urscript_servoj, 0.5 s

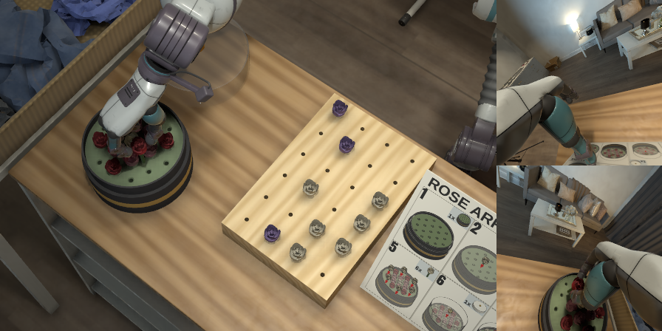R joints 19 88 37 95 63 -84 45, 641 -764 194, 0 1 -100, 71 -70 0, 15, tips 22 34 153, 23 82 154, 9 56 79. L joints 116 8 -42 89 36 -115 47, 831 -53 295, 0 0 -100, -100 0 0, 119, tips 21 13 152, 30 -130 154, 6 -130 154. Torso joints 282. Camera 1224 -335 1441, -43 -16 -89, -30 95 -3
servoj([0.3315, 1.5334, 0.6480, 1.6544, 1.1001, -1.4683, 0.7856]) # right
rq_move(223) # right
set_thumb([0.022, 0.034, 0.153]) # right
set_index([0.023, 0.082, 0.154]) # right
set_middle([0.009, 0.056, 0.079]) # right
servoj([2.0204, 0.1380, -0.7320, 1.5506, 0.6225, -2.0073, 0.8147]) # left
rq_move(0) # left
set_thumb([0.021, 0.013, 0.152]) # left
set_index([0.030, -0.130, 0.154]) # left
set_middle([0.006, -0.130, 0.154]) # left
set_torso([0.282])

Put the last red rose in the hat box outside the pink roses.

servoj([0.3250, 1.5124, 0.6370, 1.6752, 1.0754, -1.4557, 0.7997]) # right
rq_move(255) # right
set_thumb([0.022, 0.043, 0.151]) # right
set_index([0.025, 0.073, 0.152]) # right
